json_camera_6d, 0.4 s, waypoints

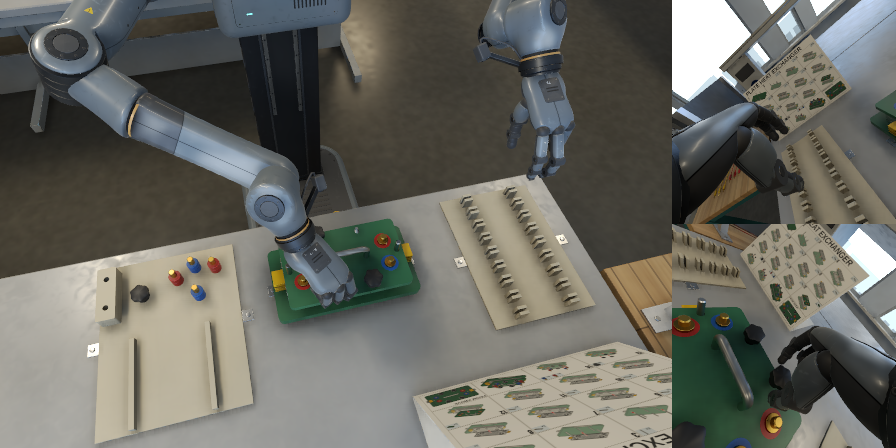R -11 114 755, -2 51 86, 70 62 -36, 27, tips 17 17 124, 26 75 125, 6 44 73, -13 41 65. L 333 -120 736, 3 66 75, -25 -72 64, 67, tips 16 -5 124, 27 -88 125, 6 -88 125, -13 -40 67. Base. Camera 803, 2 -52 -86
{"right": {"position": [-0.011, 0.114, 0.755], "rotation": [0.713, -0.595, 0.370, 0.701, 0.619, -0.356], "gripper": 0.027, "thumb": [0.017, 0.017, 0.124], "index": [0.026, 0.075, 0.125], "middle": [0.006, 0.044, 0.073], "ring": [-0.013, 0.041, 0.065]}, "left": {"position": [0.333, -0.120, 0.736], "rotation": [-0.968, 0.205, -0.143, -0.248, -0.725, 0.643], "gripper": 0.067, "thumb": [0.016, -0.005, 0.124], "index": [0.027, -0.088, 0.125], "middle": [0.006, -0.088, 0.125], "ring": [-0.013, -0.040, 0.067]}, "base": [0.000, 0.000, 0.000]}

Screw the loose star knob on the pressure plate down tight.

{"right": {"position": [0.015, 0.118, 0.751], "rotation": [0.714, -0.595, 0.370, 0.700, 0.619, -0.356], "gripper": 0.026, "thumb": [0.017, 0.017, 0.124], "index": [0.026, 0.076, 0.125], "middle": [0.006, 0.044, 0.075], "ring": [-0.013, 0.040, 0.066]}, "left": {"position": [0.333, -0.120, 0.736], "rotation": [-0.968, 0.205, -0.143, -0.248, -0.725, 0.642], "gripper": 0.067, "thumb": [0.017, -0.005, 0.124], "index": [0.027, -0.088, 0.125], "middle": [0.006, -0.088, 0.125], "ring": [-0.013, -0.040, 0.067]}, "base": [0.000, 0.000, -0.001]}
